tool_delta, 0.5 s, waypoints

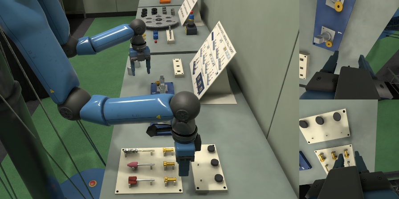R 69 590 491, 0 100 0, -1 0 -100, 36. L -74 588 1090, -1 100 -1, -98 -1 -19, 64. Base. Camera 707, -3 57 82, 100 5 0

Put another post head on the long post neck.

R500500500 L304532535501499518500 B500500500
